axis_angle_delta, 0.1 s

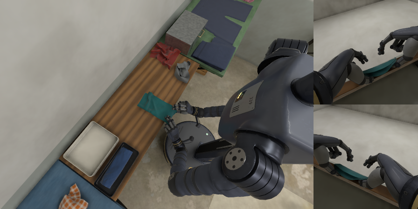R 327 -16 12, 87 48 -14, 12 7 99, 48, tips 16 17 124, 23 80 125, 6 80 124, -10 41 63, -21 39 57. L 330 69 11, 88 -45 -16, -14 7 -99, 52, tips 16 -11 125, 23 -78 125, 6 -78 124, -10 -41 63, -21 -39 56. Base. Camera 308 346 876, 14 -35 -92, -85 -51 7

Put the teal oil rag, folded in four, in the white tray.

right position: -0.2 0.0 0.6; rotation: 0.26 -0.92 -0.29 0.1; gripper: 3.1; thumb: 0.0 1.2 -0.2; index: 0.0 -0.6 -0.1; middle: 0.0 -0.6 -0.1; ring: 0.0 0.0 -0.2; little: 0.0 0.0 -0.2
left position: -0.3 0.0 0.7; rotation: -0.70 -0.09 -0.70 0.7; gripper: 2.9; thumb: 0.0 -1.7 -0.3; index: 0.0 0.5 -0.1; middle: 0.0 0.5 -0.1; ring: 0.0 0.0 -0.3; little: 0.1 -0.1 -0.2
base: 0.0 0.0 0.0
